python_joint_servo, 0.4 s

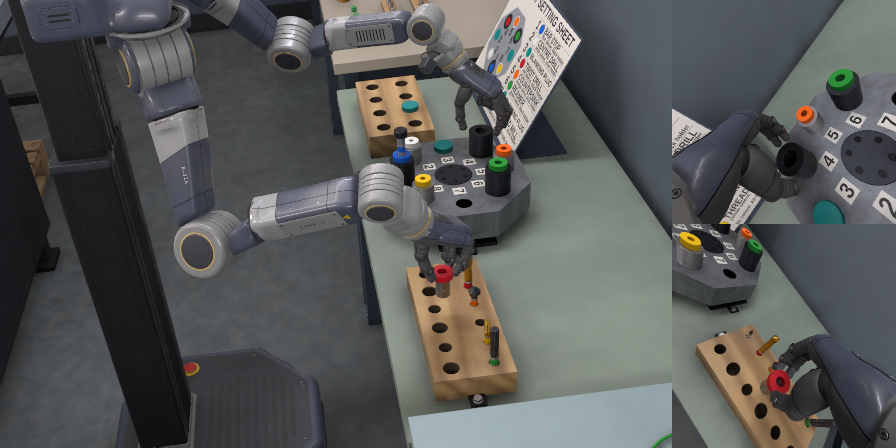R joints 65 30 -44 87 46 -81 -42, 490 -359 918, 0 0 -100, 90 43 0, 25, tips 15 27 124, 25 68 125, 5 66 125, -10 42 56, -22 42 51. L joints 12 48 -40 60 30 -62 -2, 651 82 923, -1 0 -100, -91 41 0, 54, tips 15 -12 125, 24 -81 126, 6 -81 126, -10 -42 58, -22 -41 53. Torso joints 662. Base. Camera 302 -1462 1820, 2 81 -58, 99 -8 -9
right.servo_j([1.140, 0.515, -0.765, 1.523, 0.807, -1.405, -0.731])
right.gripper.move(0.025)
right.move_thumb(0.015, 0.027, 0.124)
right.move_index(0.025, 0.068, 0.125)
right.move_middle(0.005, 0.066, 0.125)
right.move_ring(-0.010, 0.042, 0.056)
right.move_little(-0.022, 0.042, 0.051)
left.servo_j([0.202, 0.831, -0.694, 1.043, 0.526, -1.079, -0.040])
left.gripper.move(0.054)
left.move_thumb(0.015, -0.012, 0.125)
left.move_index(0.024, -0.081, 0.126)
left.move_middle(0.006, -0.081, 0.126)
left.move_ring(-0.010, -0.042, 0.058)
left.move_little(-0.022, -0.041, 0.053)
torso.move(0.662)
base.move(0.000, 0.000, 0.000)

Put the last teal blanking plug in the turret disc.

right.servo_j([0.934, 0.539, -0.820, 1.609, 0.700, -1.375, -0.436])
right.gripper.move(0.011)
right.move_thumb(0.019, 0.061, 0.109)
right.move_index(0.022, 0.049, 0.119)
right.move_middle(0.005, 0.050, 0.118)
right.move_little(-0.021, 0.042, 0.051)
left.servo_j([0.332, 0.791, -0.685, 1.205, 0.554, -1.197, -0.103])
left.move_index(0.024, -0.081, 0.125)
left.move_middle(0.007, -0.081, 0.126)
left.move_ring(-0.010, -0.041, 0.064)
left.move_little(-0.022, -0.040, 0.058)
